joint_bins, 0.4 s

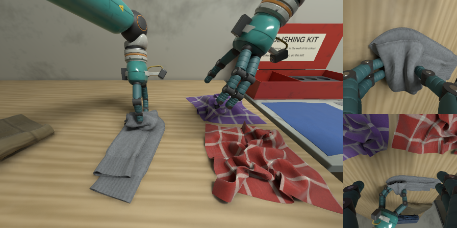R joints 62 49 -39 96 90 -84 -129, 484 -110 948, -1 47 -88, -100 0 1, 125, tips 0 -72 146, 12 71 146, -12 71 147. L joints 96 26 -104 49 -53 83 -138, 504 90 853, -37 -4 -93, -92 -13 37, 50, tips 0 34 146, 12 -34 147, -12 -33 147. Torso joints 480. Base. Head 0 33. Camera 197 0 1055, 84 0 -54, 0 -100 0

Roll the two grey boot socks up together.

128 128 128 128 128 128 128 253 128 128 128 128 128 128 128 128 128 125 124 130 121 131 135 124 54 128 123 127 128 134 128 128 133 128 128 128 128 128 128 128
